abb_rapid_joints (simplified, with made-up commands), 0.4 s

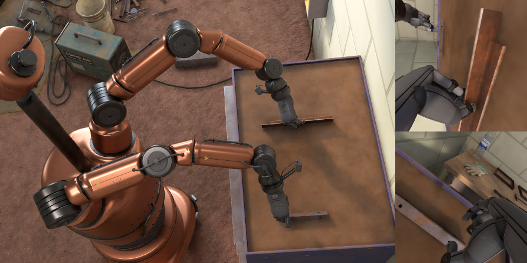R joints -45 96 -80 36 27 67 97, 660 50 36, 26 9 -96, 35 -94 1, 25, tips 13 14 91, 13 66 92, 5 37 62, -9 34 56. L joints 41 47 17 77 33 37 -145, 604 365 16, 53 11 -84, -30 95 -6, 0, tips 13 -28 103, 17 -39 104, 3 -39 104, -10 -37 102. Torso joints 172. Camera 736 -409 1518, -26 39 -88, 93 34 -13
T_ROB_R: MoveAbsJ [-45.3,95.7,-79.5,35.7,26.7,67.2,97.5], v10, fine, tool0;
T_ROB_R: g_MoveTo 24.9;
T_ROB_R: Set_thumb [13.3,13.7,90.7];
T_ROB_R: Set_index [13.3,65.6,91.5];
T_ROB_R: Set_middle [5.0,36.7,62.3];
T_ROB_R: Set_ring [-8.5,33.6,55.7];
T_ROB_L: MoveAbsJ [40.6,46.8,16.9,76.7,33.4,36.7,-145.1], v10, fine, tool0;
T_ROB_L: g_MoveTo 0.0;
T_ROB_L: Set_thumb [13.0,-28.2,103.2];
T_ROB_L: Set_index [17.3,-38.7,104.2];
T_ROB_L: Set_middle [2.9,-39.2,104.0];
T_ROB_L: Set_ring [-9.9,-36.9,101.9];
Set_torso [172.3];

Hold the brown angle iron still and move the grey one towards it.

T_ROB_R: g_MoveTo 25.3;
T_ROB_R: Set_thumb [13.0,12.9,91.0];
T_ROB_R: Set_index [12.6,65.2,91.6];
T_ROB_R: Set_middle [5.0,36.7,62.4];
T_ROB_R: Set_ring [-8.5,33.6,55.8];
T_ROB_L: MoveAbsJ [38.8,46.9,17.5,78.5,33.6,33.6,-144.3], v80, fine, tool0;
T_ROB_L: Set_thumb [13.9,-44.3,97.2];
T_ROB_L: Set_index [15.6,-26.7,98.6];
T_ROB_L: Set_middle [3.4,-36.5,102.6];
T_ROB_L: Set_ring [-9.6,-35.8,101.4];
